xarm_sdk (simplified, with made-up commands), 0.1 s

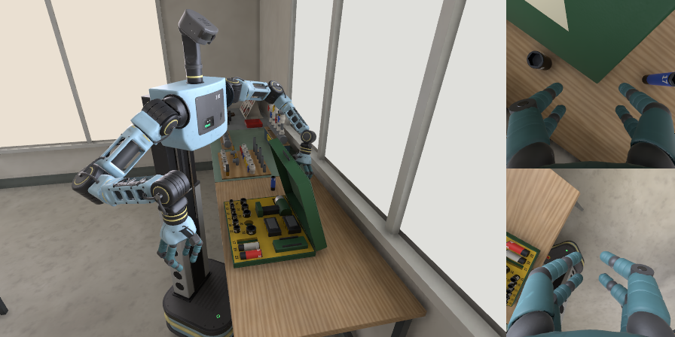R 302 -476 266, 0 0 -100, -34 -94 0, 24, tips 18 -20 131, 19 21 131, -19 20 131, -19 -20 131. L 395 349 118, -7 -33 -94, -94 34 -5, 77, tips 19 46 131, 19 -46 131, -19 -46 131, -19 46 131. Base. Camera 708 -894 812, -38 81 -45, 91 42 -1
right.set_servo_cartesian([302.1, -476.0, 266.1, -179.9, 0.0, -20.0])
right.set_gripper_position(186)
right.move_thumb(18.3, -19.8, 130.9)
right.move_index(18.6, 20.8, 131.5)
right.move_middle(-18.6, 20.0, 130.9)
right.move_ring(-18.6, -19.7, 131.1)
left.set_servo_cartesian([394.7, 349.2, 118.2, -177.1, -19.7, -110.9])
left.set_gripper_position(584)
left.move_thumb(19.1, 46.5, 130.9)
left.move_index(18.6, -46.4, 131.3)
left.move_middle(-18.6, -45.9, 130.9)
left.move_ring(-18.6, 46.5, 131.2)
base.move(0.0, 0.0, 0.0)

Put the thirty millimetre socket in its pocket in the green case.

right.set_servo_cartesian([301.7, -476.5, 265.9, -179.8, 0.0, -20.0])
right.set_gripper_position(184)
right.move_index(18.6, 20.9, 131.4)
right.move_middle(-18.6, 19.7, 131.1)
right.move_ring(-18.6, -19.8, 131.2)
left.set_servo_cartesian([462.4, 292.0, 118.4, -178.4, -16.3, -113.0])
left.set_gripper_position(585)
left.move_thumb(19.1, 46.7, 130.9)
left.move_index(18.6, -46.7, 131.3)
left.move_middle(-18.6, -45.4, 130.8)
left.move_ring(-18.6, 46.8, 131.1)
base.move(0.0, 0.1, 0.0)
